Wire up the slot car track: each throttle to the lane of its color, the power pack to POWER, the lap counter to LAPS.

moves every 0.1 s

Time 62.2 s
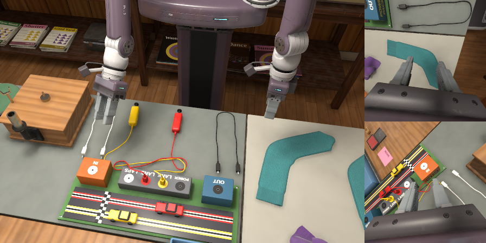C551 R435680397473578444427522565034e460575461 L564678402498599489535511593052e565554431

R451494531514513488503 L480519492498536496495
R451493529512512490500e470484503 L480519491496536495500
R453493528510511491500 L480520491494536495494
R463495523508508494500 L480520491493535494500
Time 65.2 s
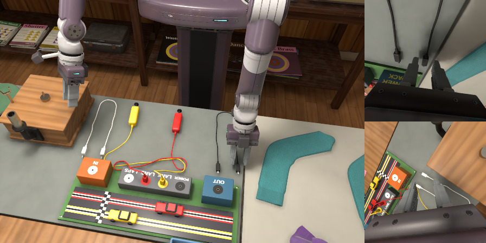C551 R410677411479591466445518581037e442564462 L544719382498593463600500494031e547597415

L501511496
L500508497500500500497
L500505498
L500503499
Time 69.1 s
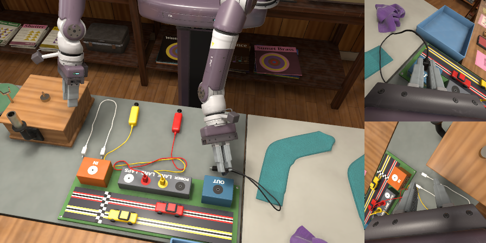C551 R410677411479591465445518581037e442564462 L528695359513550414403489479013e535604440

L487507483484525485500
L491512486488517490500
L497514491495508496500
L500511495e508523510
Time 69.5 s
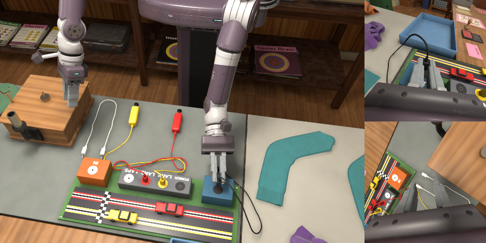C551 R410677411479591466445518581037e442564462 L524700354500537407400500500013e537617439

hold
R501499502
hold
hold
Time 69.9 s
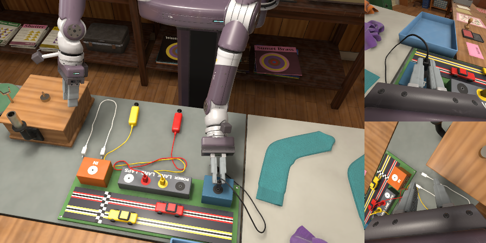C551 R410677411479591465445518581037e442564462 L524700354500537407400500500013e539621442

hold
hold
L501501502
L501502502499500500500
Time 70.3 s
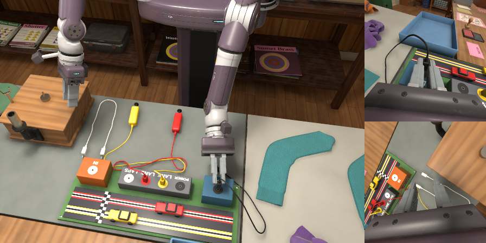C551 R410677411479591466445518581037e442564462 L524701354500537407400500500013e539621442

L501502502
L501502501
L501503501
L501503501
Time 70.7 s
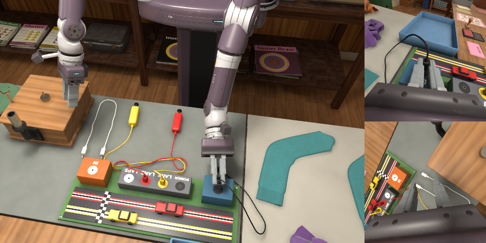C551 R410677411479591466445518581037e442564462 L524703354500536407400500500013e539623442

L501503501
L500504501
L501507501
L501509501501500500500
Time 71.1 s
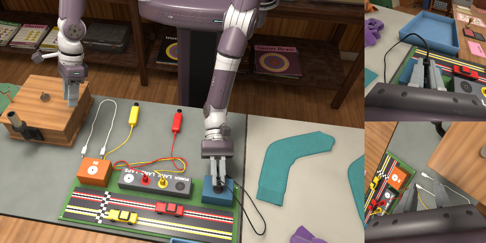C551 R410677411479591465445518581037e442564462 L524704354501535406400500499013e539625442

L501511501503500500500
L501513501
L501511501
hold
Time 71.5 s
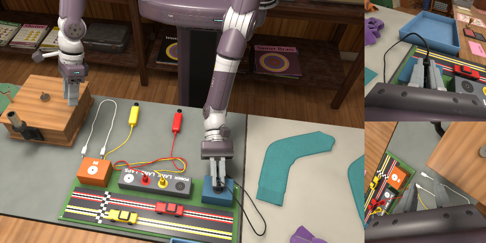C551 R410677412479591465445518581037e442565462 L524705354501535406400500499013e539627441

L501511501504501500500
hold
hold
L501507501
L501503501503501500500
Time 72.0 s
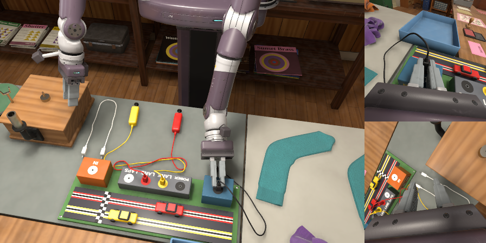C551 R410677412479591465445518581037e442565462 L524705354501535406400500499013e539627442

L501501501502501500500
L500498501
L500497501500500500500
hold
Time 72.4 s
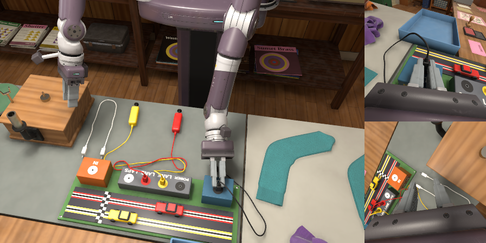C551 R410677411479591466445518581037e442564462 L524705354500536407400500500013e539625442

hold
L500497501500500500515
hold
hold
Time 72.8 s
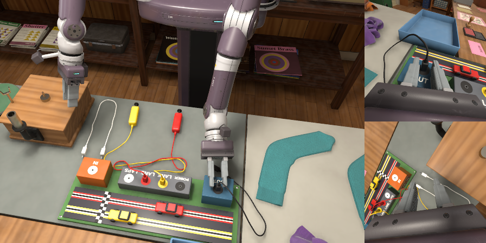C551 R410677411479591465445518581037e442564463 L524705354501536407400500499028e539625442

hold
L501500502
L502497508
L502493516501500501500
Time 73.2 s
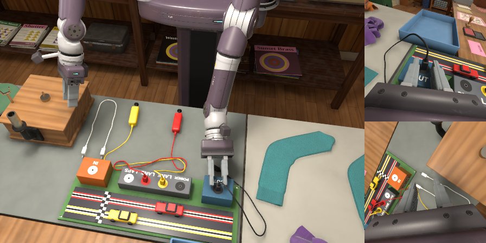C551 R410677411479591466445518581037e442564462 L524704355501536407400500499028e539624442

L502486523505500504500
L503482527511499509503
L504484522521496515500
L505487514528493520500
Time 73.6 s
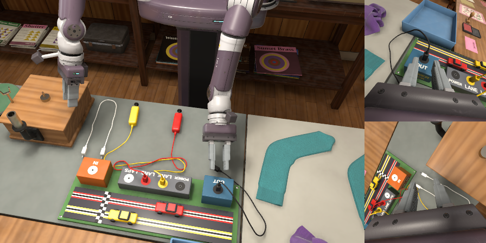C551 R410677411479591466445518581037e442564462 L525699364497547412400491498031e542609447

L506489509531490521500
L507490507533488519503
L509492506533486518500
L510493505532485517500
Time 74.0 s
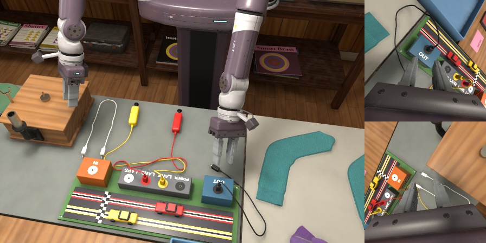C551 R410677411479591466445518581037e442564462 L528694368489583445411467469034e547592441

L511495506532484515500
L513498508533483514503e513483456
L514504510535482513500e518507469
L515508511535482509500e518523472
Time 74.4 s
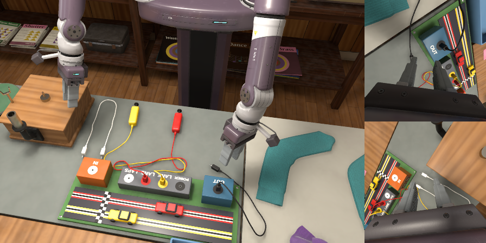C551 R410677411479591466445518581037e442565463 L532694370478596485430473434037e552584422

L508513511533485507500e513537474
L501519511530489505500
L497519509519494503500
L495516507
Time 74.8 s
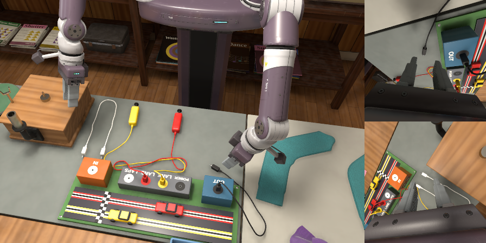C551 R410677411479591466445518581037e442564463 L534702374470593520444500417037e555601414

L496509505
hold
hold
hold
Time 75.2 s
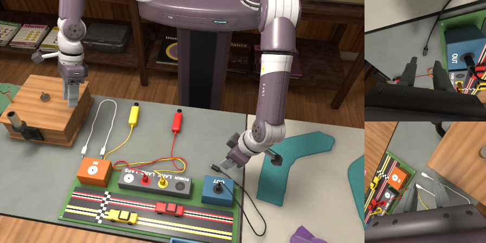C551 R410677411479591465445518581037e442564463 L533704375470593521444500417037e555603414

L499504502
L497510503
L494517505
L492523507500501500497
